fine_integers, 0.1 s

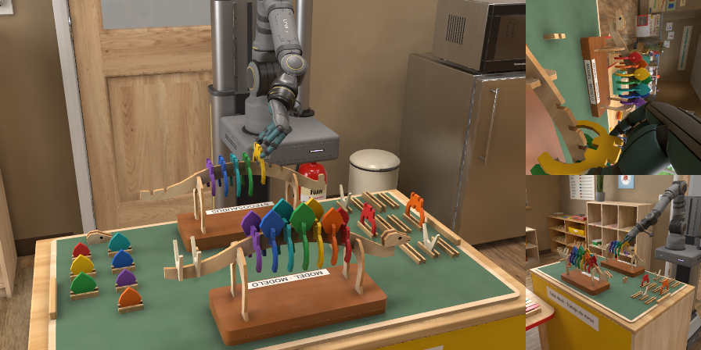R 446 -151 209, 0 -67 -75, 100 0 0, 27, tips 13 12 105, 12 67 106, 5 37 55. Base. Camera 1583 -530 653, -87 30 -39, 32 95 0
44593,-15057,20891,17999,17967,-6873,2728,1299,1225,10461,1245,6684,10554,543,3743,5532,0,0,0

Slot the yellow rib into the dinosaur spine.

44588,-15060,20046,17827,17901,-7105,1242,1399,1814,10392,1339,6170,10470,546,3744,5522,1,11,-3
